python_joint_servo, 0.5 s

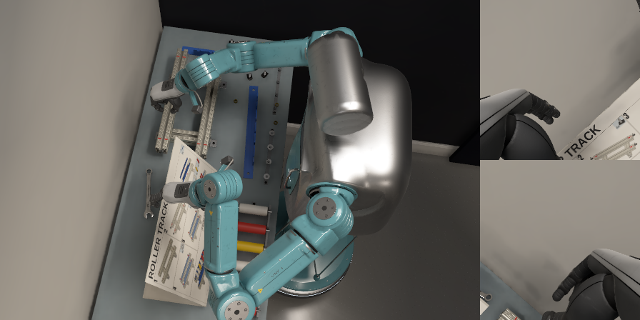R joints 66 9 -43 106 24 -115 50, 519 -59 1083, 0 0 -100, 100 0 0, 8, tips 15 30 124, 16 63 125, 6 44 74. L joints 71 49 -32 134 64 -115 60, 419 235 1143, 0 0 -100, -100 0 0, 96, tips 15 12 123, 21 -106 124, 4 -106 125. Torso joints 328. Base. Camera 262 657 2365, 2 -42 -91, -99 -14 4
right.servo_j([1.157, 0.158, -0.755, 1.850, 0.426, -2.013, 0.876])
right.gripper.move(0.008)
right.move_thumb(0.015, 0.030, 0.124)
right.move_index(0.016, 0.063, 0.125)
right.move_middle(0.006, 0.044, 0.074)
left.servo_j([1.237, 0.859, -0.562, 2.347, 1.124, -2.015, 1.041])
left.gripper.move(0.096)
left.move_thumb(0.015, 0.012, 0.123)
left.move_index(0.021, -0.106, 0.124)
left.move_middle(0.004, -0.106, 0.125)
torso.move(0.328)
base.move(0.000, 0.000, 0.000)

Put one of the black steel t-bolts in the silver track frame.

right.servo_j([1.097, 0.269, -0.748, 1.976, 0.498, -1.983, 0.859])
right.move_index(0.015, 0.064, 0.125)
left.servo_j([1.234, 0.860, -0.561, 2.346, 1.123, -2.014, 1.038])
